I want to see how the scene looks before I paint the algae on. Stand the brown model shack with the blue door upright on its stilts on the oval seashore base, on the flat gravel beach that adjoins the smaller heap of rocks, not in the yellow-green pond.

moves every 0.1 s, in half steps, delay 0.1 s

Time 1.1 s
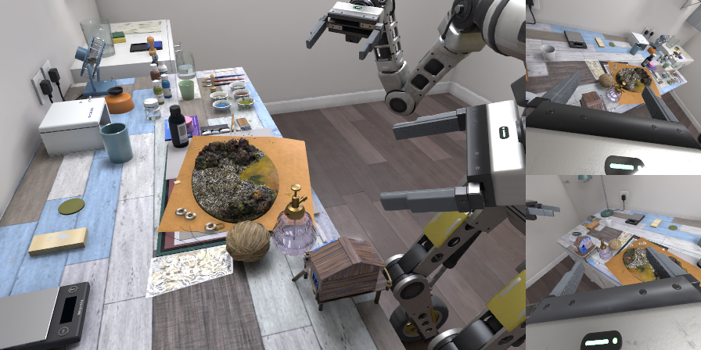C535 R537558445448537423416495554110e596603489 L540561343416539539533479592110e626592293

hold
R498504487502496499500 L501500497
R496508464504492499500 L501500494
R492514441509486499500 L502500492
R490518418512480497500 L503500486
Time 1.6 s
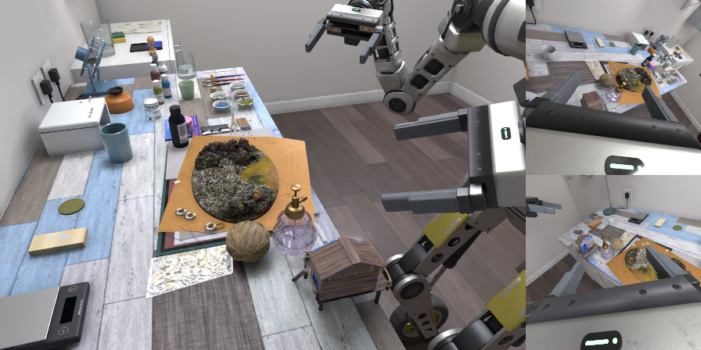C535 R537559438453540421413494549110e594602490 L540561342416539539533479592110e627592292

R487524408512478497500 L506500480
R487526403512478497500e442484488 L507500474
R489526402514476496500e434484476 L507500471
R489526402514476496500e433484467 L506500470
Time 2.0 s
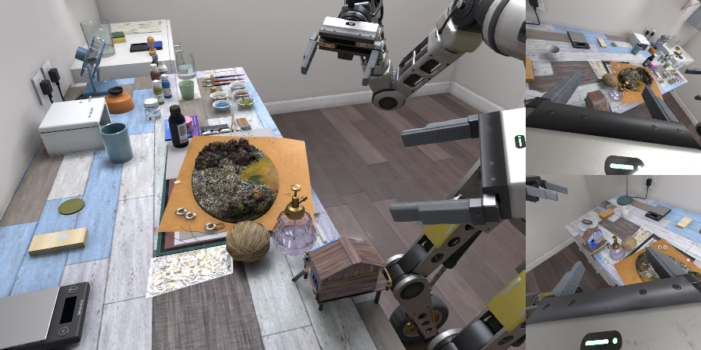C535 R534566415471551419405493530110e581598488 L542561336416539539533479592110e632591290

R489528402512476497500e435486456 L507500467
R490530404512476497500e439488447 L507500464
R490532404512476497500e443488439 L509500463
R490532404515476497500e447488434 L510500465
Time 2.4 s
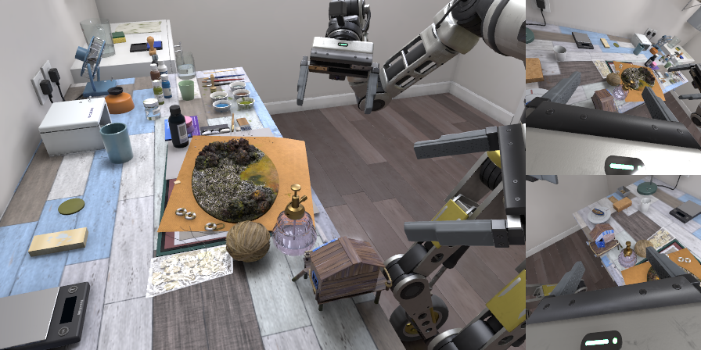C535 R531572394487559421401493512110e568595477 L544561328417539539533478592110e638590289

R492534405515476497500e454486430 L509502466
R494538406512476497500e460486428 L509502466
R495542408512476497500e467486428 L508500468
R493544409512476497500e471484426 L507500471
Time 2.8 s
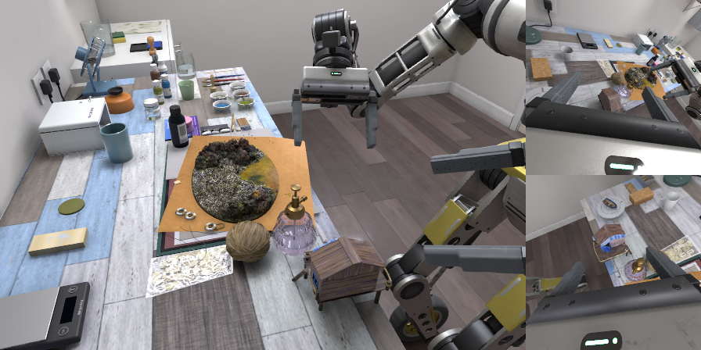C535 R530580376501567425400495495110e559592461 L545561322416539539533478592110e643590289

R496548414512478497500e477482429 L505500475
R500552419512478497500e485484433 L505500478
R503548436511480498500 L503500483
R505540456509486499500 L502502489
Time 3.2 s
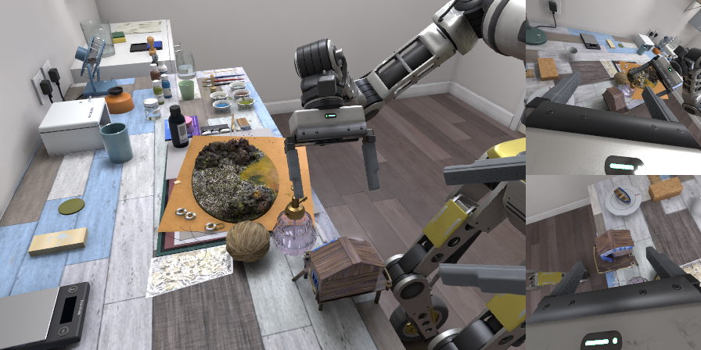C535 R530591359514573433402499478110e555588448 L546561317416539539533479592110e645589289

R505526478504492499500
R502510492
hold
hold
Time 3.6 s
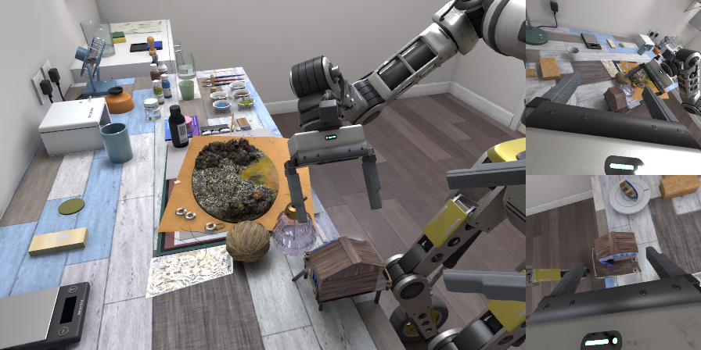C535 R530594356517574435403500475110e555588445 L546562316416539539533478592110e645589289

R501516487500502500500
R502534475500504500500
R506544465
R505548461500502500500
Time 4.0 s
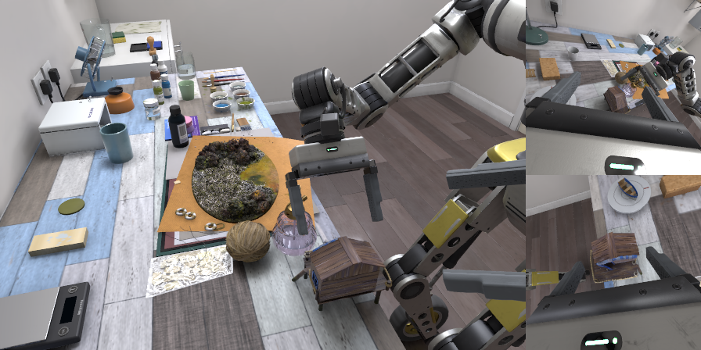C535 R531600352516574435403500476110e557590443 L546562316416539539533478592110e645589289

R508548461500502500500
R507540464
R507532471
R506526477
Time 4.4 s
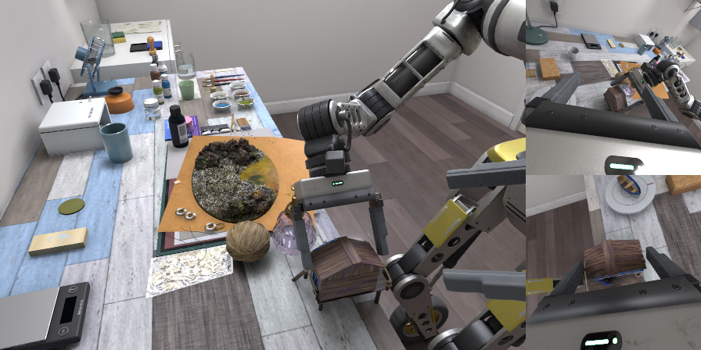C535 R533610343515574435403500477110e559591438 L546561316416539539533479592110e645589289

R504524481
R503520483500500500496e511506483
R502512489
R501504494500500500496
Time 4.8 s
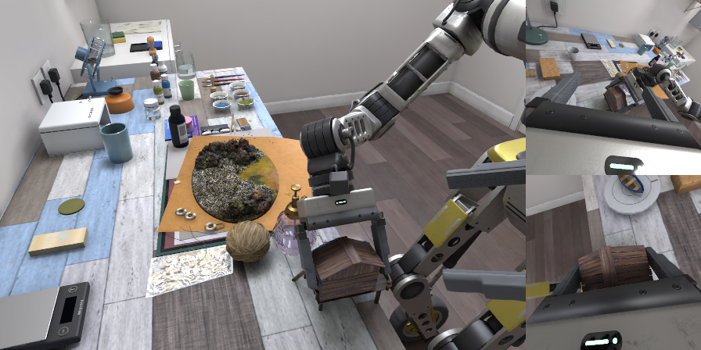C535 R533613340515574435403500477106e561592435 L546562316416539539533478592110e645589289

hold
R500500500500500500496
hold
hold
hold
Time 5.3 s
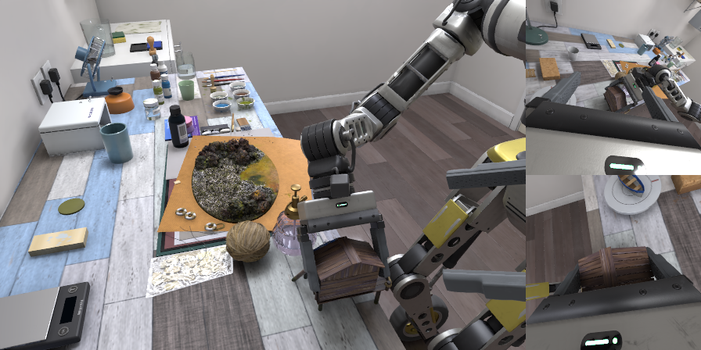C535 R533613340515574435403500477101e561592435 L546562316416539539533479592110e645589289

R500500500500500500496
hold
hold
R494480499
R487460499500502500500
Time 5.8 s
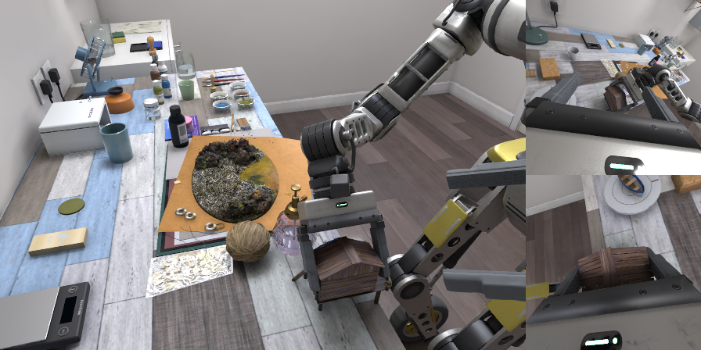C535 R533613340515575435403500477100e561591435 L546562316416539539533479592110e645589289

R476440496500508500500
R468434495500514500500
R469444496500514500500
R476462499500512500500
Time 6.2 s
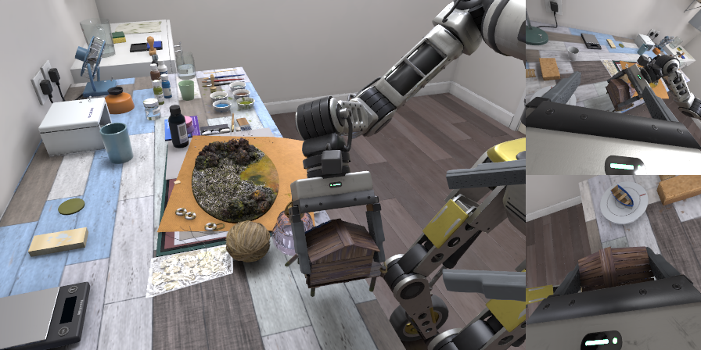C535 R527599339510574434401500485100e556586433 L546562316416539539533479592110e645589289

R487480499
hold
R500500500
hold
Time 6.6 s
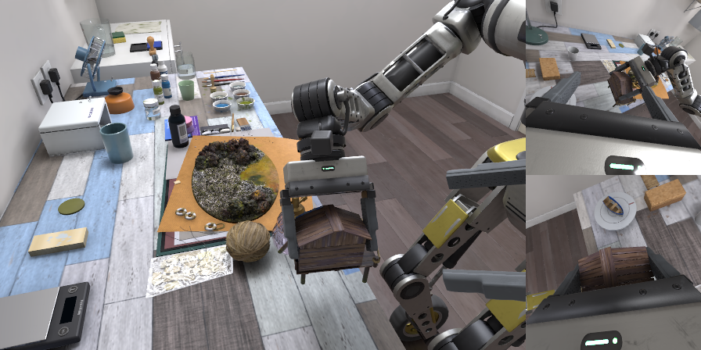C535 R525597339508574434401500488100e555584432 L546562316416539539533478592110e645589289

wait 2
R487482502500506500500
R471460503500512500500
R453438505500520500500e482468488
R440426511500524500500e478460488
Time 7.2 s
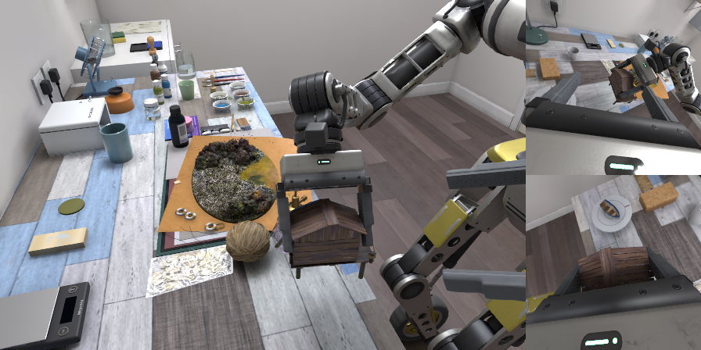C535 R519589340502574433400500497100e553580431 L546561316416539539533479592110e645589289

R430424522500526500500e473456496
R425430532500528500500
R424440545500528500500 L500498500
R425450557501526502500
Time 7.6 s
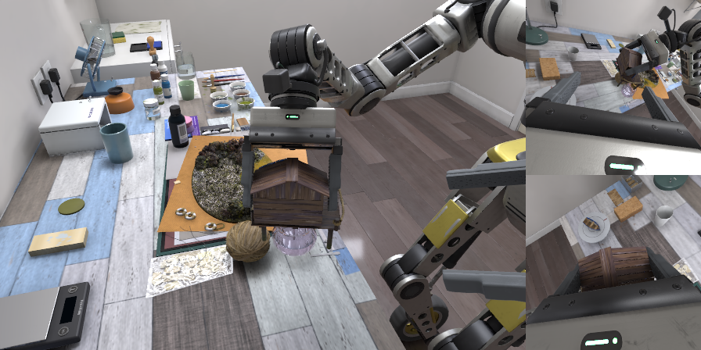C535 R504574347489574434401500517100e547571432 L546561316416539539533478592110e645589289

R426466570501526502500
R432478578500528500500
R438492584498528501500e492504543
R441504589500526500500e499512546
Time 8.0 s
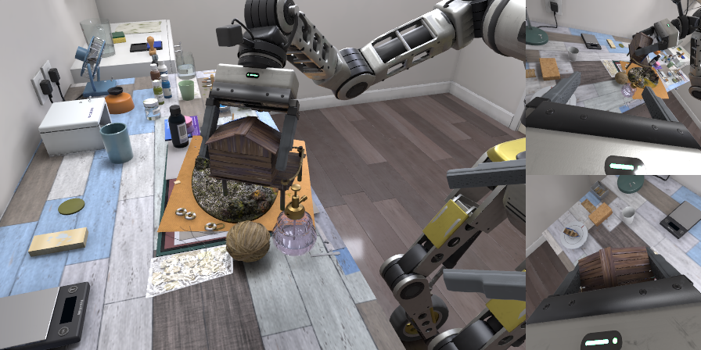C535 R490568361477574437406500534100e544568441 L546561316416539539533479592110e645589289

R446516593500526500500e500516548
R450520592500526500500
R455530592500526500500
R457536591500528500500
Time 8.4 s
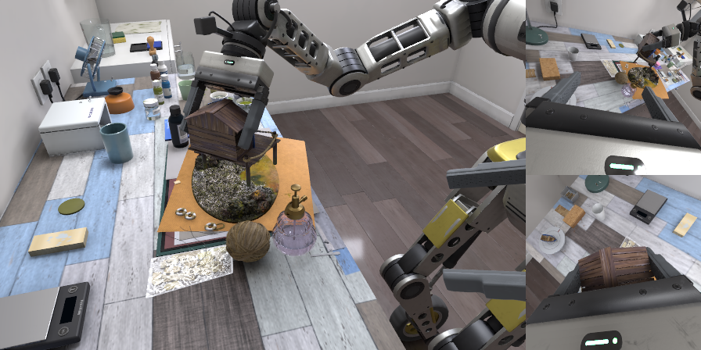C535 R478573383464574444416500554100e545572452 L546561316416539539533478592110e645589289

R458544590500528500500
R462548587500526500500
R465556585500526500500e522532538
R468564579500528500500
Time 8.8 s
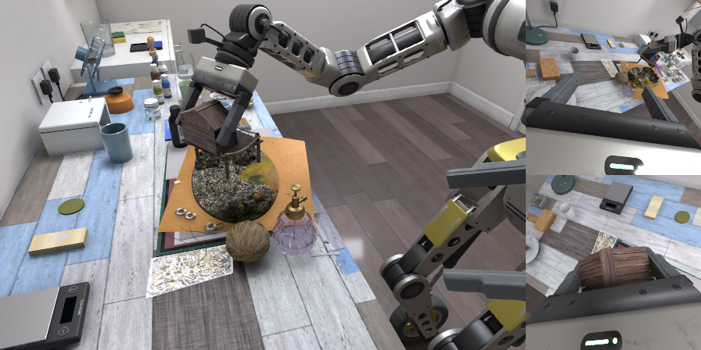C535 R470582400454574451427500568100e548578462 L546561316416539539533478592110e645589289

R472574571502528499500
R474578562502526499500
R481578548500520500500
R489572531501512502500
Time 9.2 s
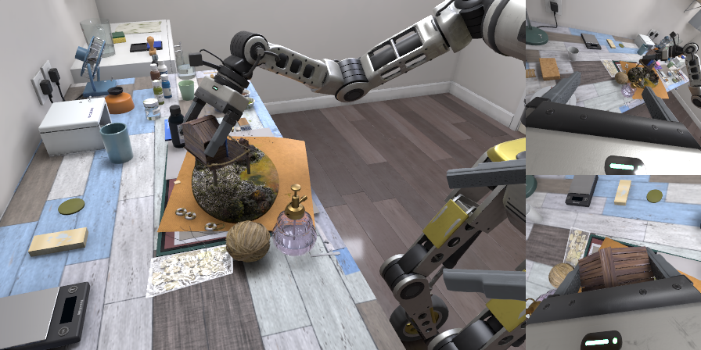C535 R464600416445574462443500582100e554584468 L546561316416539539533478592110e645589289

R494554516
R497534507
R498522501
R500520500
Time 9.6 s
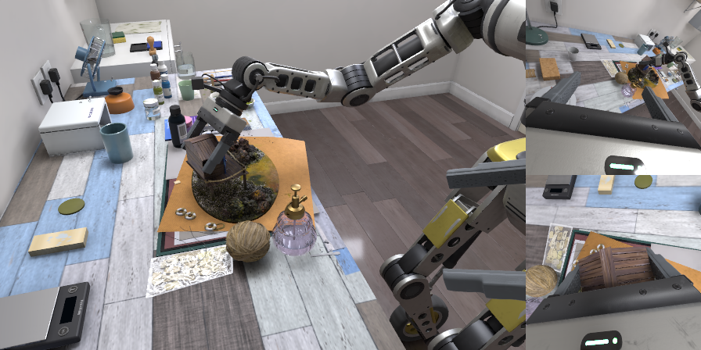C535 R462609419444574463445499583100e556587468 L546561316416539539533479592110e645589289

hold
hold
hold
R502506499499500498510
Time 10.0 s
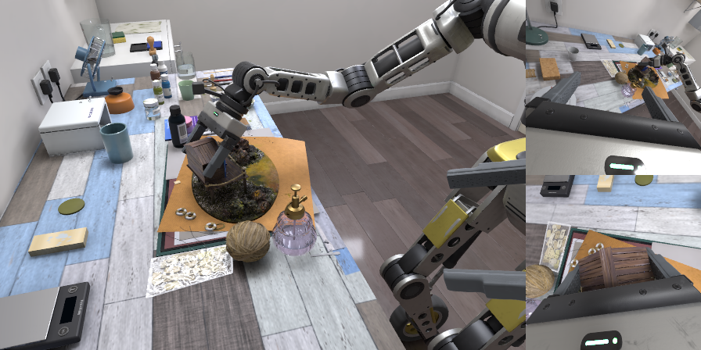C535 R462610418444574463445499583100e557587468 L546561316416539539533479592110e645589289

hold
R500502500
R506488506
R517476511e508504512
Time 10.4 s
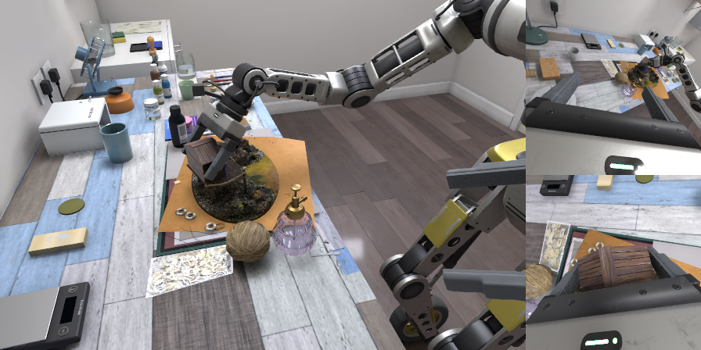C535 R463610419444574463445500583110e557587469 L546561316416539539533478592110e645589289

R525466517e511506517
R530460521
R538448525
R547434531
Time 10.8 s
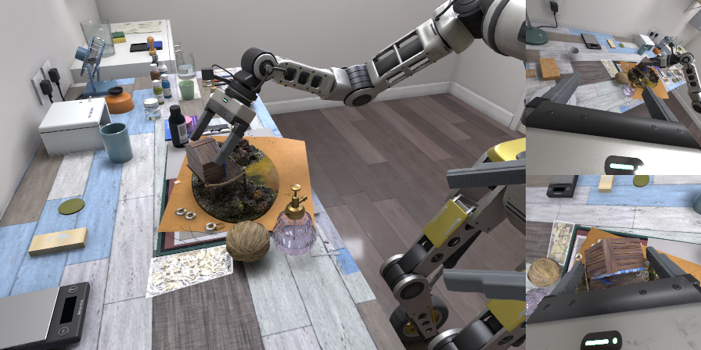C535 R470601423444574463445500583110e560588474 L546561316416539539533478592110e645589289

R548426533
R547424531
R538436525
R525452517
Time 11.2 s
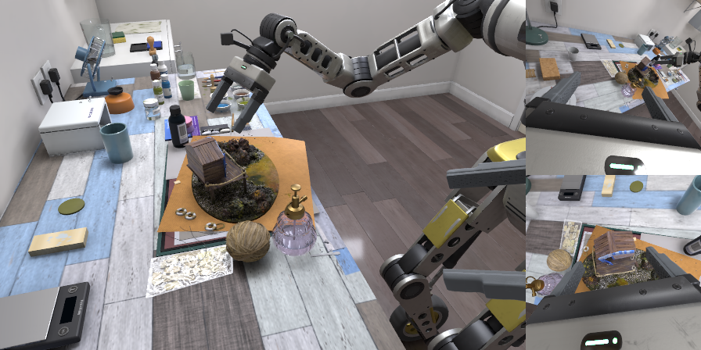C535 R480585430444574463445500583110e561585483 L546561316416539539533478592110e645589289

R513472508
hold
hold
hold
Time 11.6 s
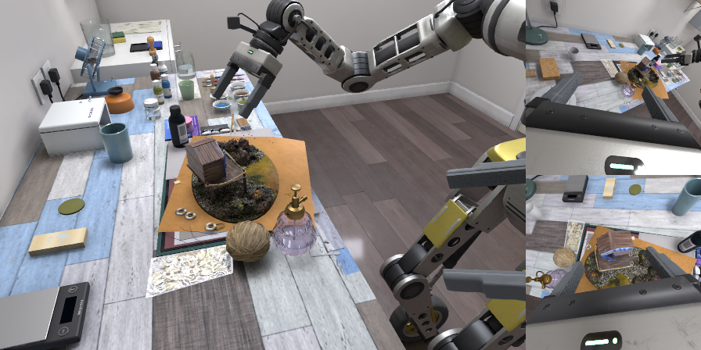C535 R481582431444574463445500583110e560584484 L546561316416539539533478592110e645589289

R500500500
hold
hold
hold
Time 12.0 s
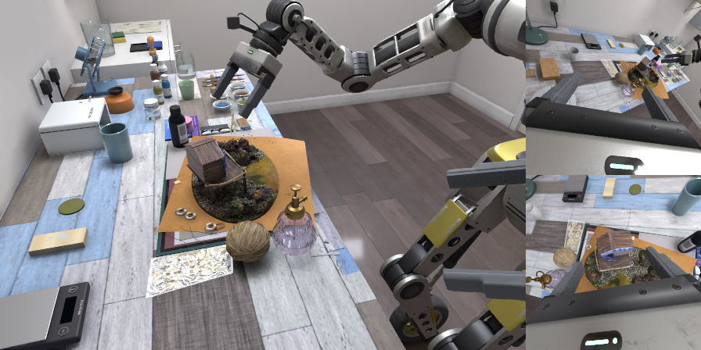C535 R481582431444574463445500583110e560584484 L546561316416539539533479592110e645589289

hold
hold
hold
hold
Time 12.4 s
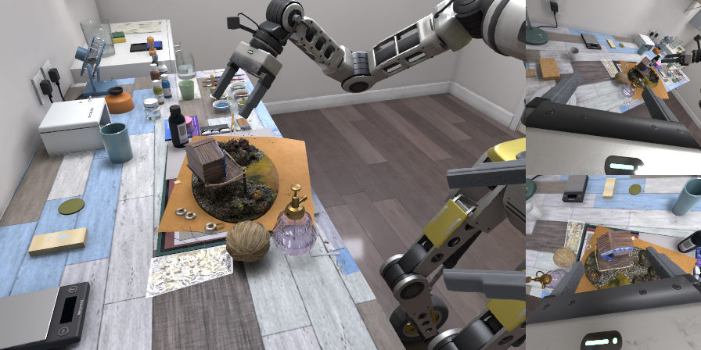C535 R481582431444574463445500583110e560584484 L546561316416539539533479592110e645589289

done
